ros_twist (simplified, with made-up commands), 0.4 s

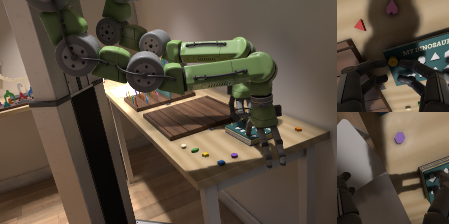R 526 3 0, -1 5 -100, -38 92 5, 126, tips 19 -94 133, 18 95 133, -18 95 133, -18 -94 134. L 435 200 13, -7 -4 -100, 42 -91 0, 21, tips 19 19 130, 18 -19 131, -18 -18 130, -18 18 130. Base. Camera 593 -839 454, -36 87 -34, 93 33 -16

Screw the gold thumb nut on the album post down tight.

right_twist: {linear: {x: 0.000, y: 0.000, z: 0.000}, angular: {x: 0.00, y: 0.00, z: 0.00}}
right_gripper: {position: 0.126}
right_thumb: {thumb_x: 0.000, thumb_y: 0.000, thumb_z: 0.000}
right_index: {index_x: 0.000, index_y: 0.000, index_z: 0.000}
right_middle: {middle_x: 0.000, middle_y: 0.000, middle_z: 0.000}
right_ring: {ring_x: 0.000, ring_y: 0.000, ring_z: 0.000}
left_twist: {linear: {x: 0.001, y: -0.002, z: -0.001}, angular: {x: -0.01, y: 0.00, z: 0.12}}
left_gripper: {position: 0.020}
left_thumb: {thumb_x: 0.000, thumb_y: -0.005, thumb_z: 0.000}
left_index: {index_x: 0.000, index_y: 0.005, index_z: 0.000}
left_middle: {middle_x: 0.000, middle_y: 0.002, middle_z: 0.000}
left_ring: {ring_x: 0.000, ring_y: -0.003, ring_z: 0.000}
cmd_vel: {linear: {x: 0.000, y: 0.000}, angular: {z: 0.000}}
